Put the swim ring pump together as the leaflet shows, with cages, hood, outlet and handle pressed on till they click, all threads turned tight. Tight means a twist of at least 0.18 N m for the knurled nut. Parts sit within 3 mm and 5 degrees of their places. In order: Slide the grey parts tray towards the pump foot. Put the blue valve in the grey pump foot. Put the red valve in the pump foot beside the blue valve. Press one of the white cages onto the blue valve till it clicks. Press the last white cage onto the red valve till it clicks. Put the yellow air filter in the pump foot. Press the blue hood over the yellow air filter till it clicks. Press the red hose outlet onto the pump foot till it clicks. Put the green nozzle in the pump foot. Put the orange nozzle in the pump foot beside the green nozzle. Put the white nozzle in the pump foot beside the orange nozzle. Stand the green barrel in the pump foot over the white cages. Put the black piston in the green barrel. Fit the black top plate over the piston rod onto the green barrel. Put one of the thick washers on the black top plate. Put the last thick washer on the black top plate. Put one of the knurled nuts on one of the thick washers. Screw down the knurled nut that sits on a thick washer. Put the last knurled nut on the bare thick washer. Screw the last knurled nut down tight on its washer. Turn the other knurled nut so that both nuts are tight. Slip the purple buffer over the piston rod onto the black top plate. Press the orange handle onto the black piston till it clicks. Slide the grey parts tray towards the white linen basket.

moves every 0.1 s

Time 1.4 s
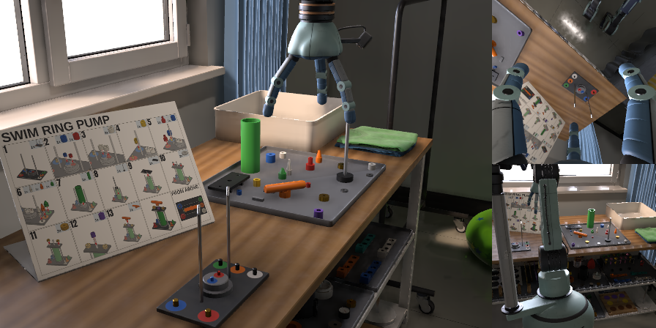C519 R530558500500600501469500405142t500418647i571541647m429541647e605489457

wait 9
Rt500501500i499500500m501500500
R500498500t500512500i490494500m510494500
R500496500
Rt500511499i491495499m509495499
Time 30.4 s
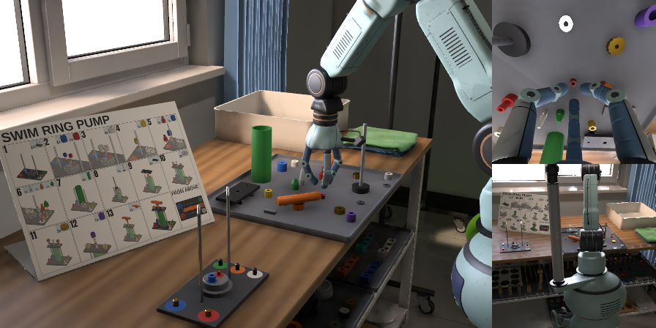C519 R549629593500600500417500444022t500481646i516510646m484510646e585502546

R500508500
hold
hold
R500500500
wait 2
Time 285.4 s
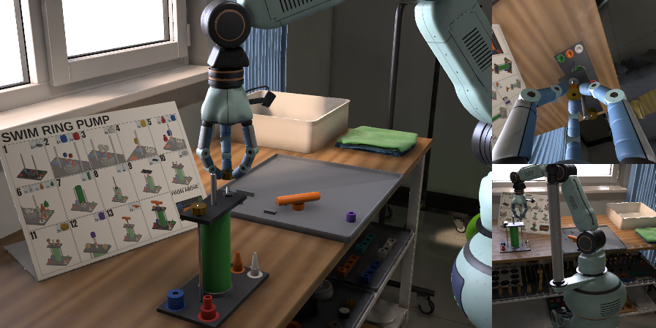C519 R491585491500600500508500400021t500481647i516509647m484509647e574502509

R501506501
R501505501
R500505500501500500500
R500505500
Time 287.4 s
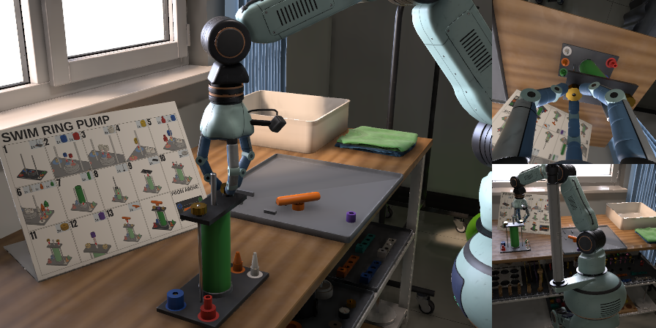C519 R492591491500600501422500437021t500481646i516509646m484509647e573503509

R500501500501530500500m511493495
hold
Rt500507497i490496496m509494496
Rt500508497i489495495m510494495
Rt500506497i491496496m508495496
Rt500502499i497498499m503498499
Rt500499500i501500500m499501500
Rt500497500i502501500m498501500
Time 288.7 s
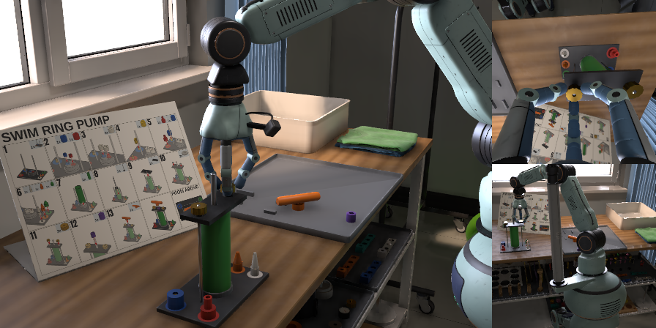C519 R492591491500600501413501451026t500479646i518510647m481510647e573503509

R500494500
R500490500499501500500
R500488501497501501500i501501500m499500500
R500489501496500503500t500499500
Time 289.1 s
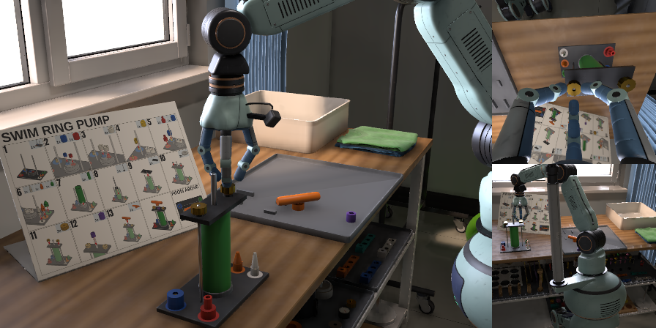C519 R492587491499600498412498452026t500479646i518511647m481510647e574502510

R501493501
hold
R499500500
hold
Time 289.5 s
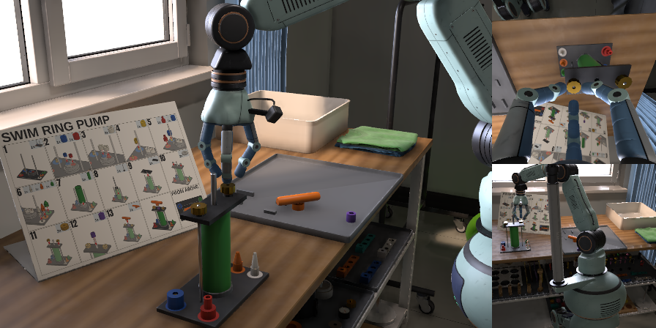C519 R492585491497600497412496452028t500478646i519511647m481511647e576501510

R500500500500497500500t500504500i496497500m506498499
R501500500500479500500
R500500500500461501500t500504500i496497500m505498500
R500501500500453502500t500504500i495497500m504497500
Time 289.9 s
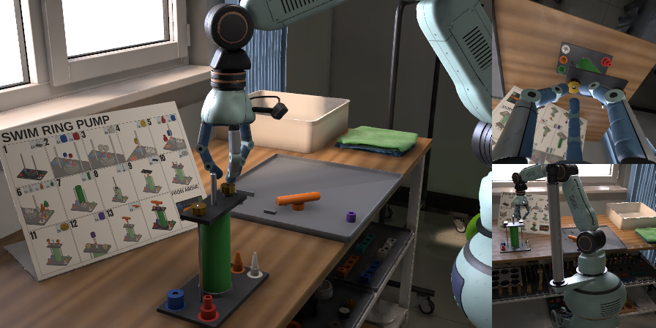C519 R492586491498600496438496422019t500482646i515509647m486509647e576501510

R500500500501451502500t500504500m504497500
R500500500501451502500t500504500i496498500m503498500
R500500499501451502500t500502499i496498498m504498498
R500500500501451502500t500507497i490494495m510494495
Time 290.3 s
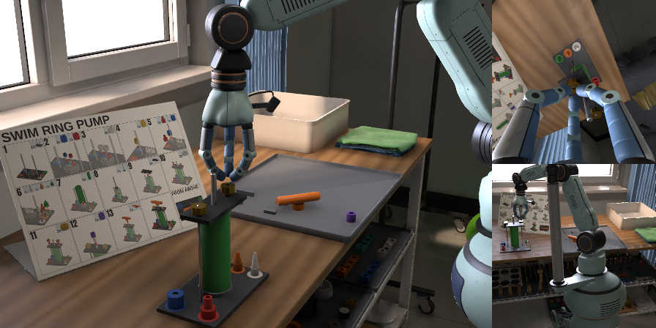C519 R492586491498600496507497400009t500486646i510506646m490506646e576501510

R500500500501450502500t500502499i496498498m504498498
R500500500501451502500t500506498i493496496m507496496
R500500500501451502500t500508496i489494493m511494493
R500500500501451502500t500498502i504503502m496503502
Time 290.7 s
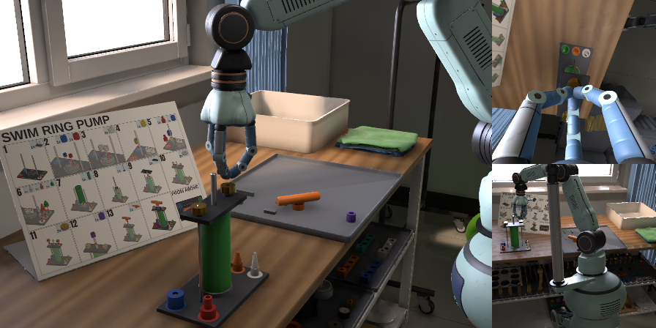C519 R492586491498600496573499432000t500491644i506503644m494503643e576501510

R500500500501451501500
R500500500501451501500
R500501500500454502500
R500503500500472501500m499501501
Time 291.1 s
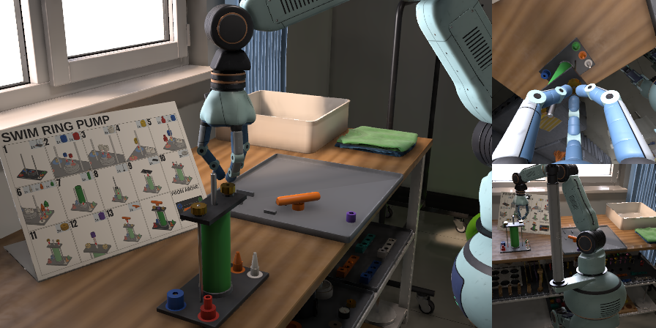C519 R492586491498600496600502493008t500488647i511506646m490506646e575501510

R500504500500490500500
R500503500
hold
R500500500
hold
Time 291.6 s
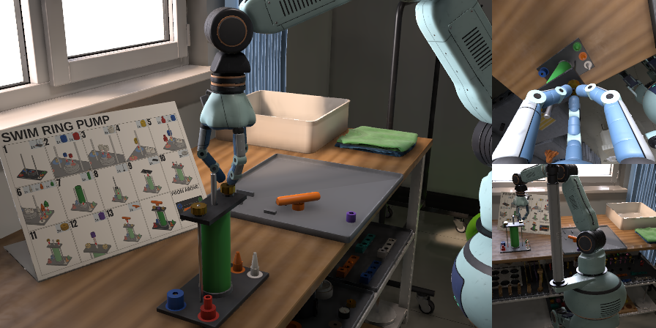C519 R492587491498600496600501497009t500488647i511506646m489507647e575501510

R500501500
R500505500
R500508500500504500500
R500506500500523500500
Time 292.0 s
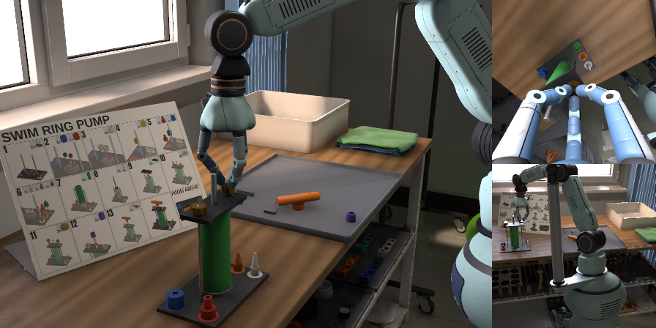C519 R492588491498600496600502494009t500488647i511506646m489507646e575501510

R500505500500544499500
R500505499499553498500i501501502
R499505499499555497500i501502502m498498501
R499505500499556497500i501503502
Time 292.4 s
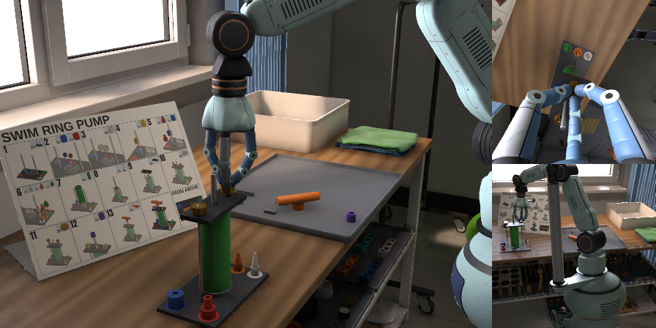C519 R492588491498600496571499430008t500487647i510504645m491507646e575501510

R499505500499556498500
R500505500499556498500i501504502m497498501
R500505500499555498500i501505502
R499505500499555497500i501505503
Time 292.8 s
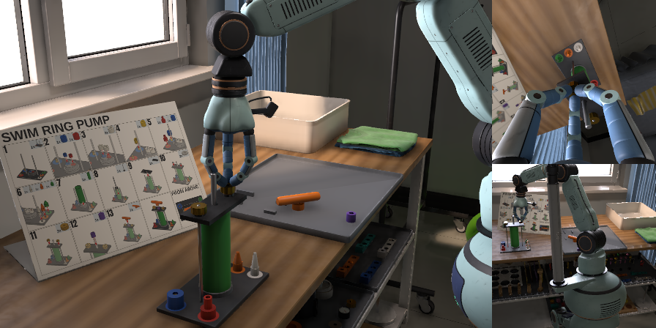C519 R492588491497600496496496400007t500488647i510504646m490507646e575501510

R499505500499555497500m496498502
R499505500499556498500i502506503
R500505500499556498500
R500505500499555497500
